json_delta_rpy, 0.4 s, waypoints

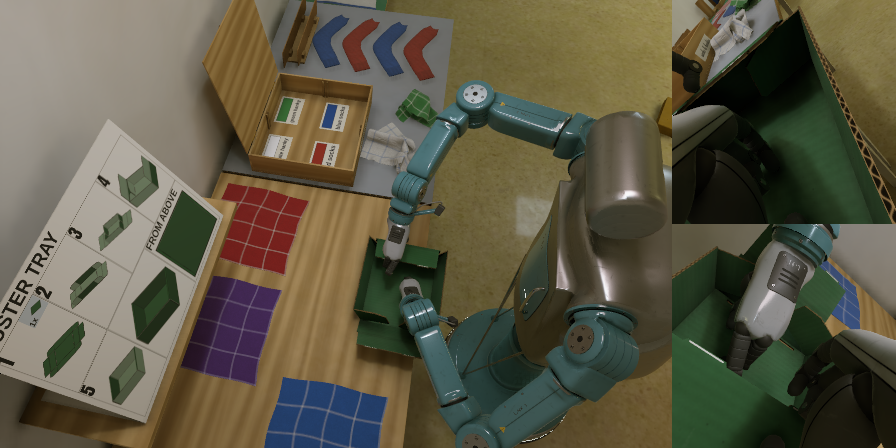R 477 0 70, 0 -6 -100, 14 99 -6, 25, tips 16 19 106, 16 75 108, 6 44 74. L 415 83 -1, 1 -1 -100, -34 94 -2, 27, tips 16 -18 106, 16 -76 108, 6 -44 74. Base. Camera 467 628 1256, 13 -50 -85, -97 -25 0

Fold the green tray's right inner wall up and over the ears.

{"right": {"position": {"x": 1.0, "y": -8.0, "z": -2.9}, "rotation": {"roll": 0.1, "pitch": 0.2, "yaw": 0.1}, "grip": 0.28, "thumb": {"thumb_x": 0.0, "thumb_y": -1.3, "thumb_z": 0.9}, "index": {"index_x": -0.1, "index_y": 0.1, "index_z": 0.0}, "middle": {"middle_x": 0.0, "middle_y": 0.0, "middle_z": -0.4}}, "left": {"position": {"x": -0.7, "y": 2.2, "z": -11.4}, "rotation": {"roll": 0.6, "pitch": 0.6, "yaw": 0.0}, "grip": 0.30, "thumb": {"thumb_x": 0.0, "thumb_y": 0.7, "thumb_z": 1.8}, "index": {"index_x": -1.0, "index_y": -3.4, "index_z": 2.8}, "middle": {"middle_x": 0.0, "middle_y": 0.0, "middle_z": 0.3}}}
